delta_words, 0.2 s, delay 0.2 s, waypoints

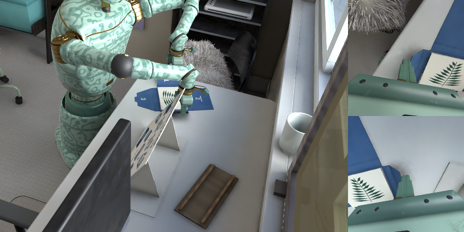R 129 1021 1215, 0 100 0, 13 0 -99, 0. L 90 1022 1524, -1 100 1, 12 1 -99, 0. Base. Camera 1065, 6 65 76, 100 -9 0

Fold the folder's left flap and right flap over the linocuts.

R left 4 up 18 away 33 tipaway 1 open 1 L right 4 up 19 near 33 tipnear 1 open 1 B500500500
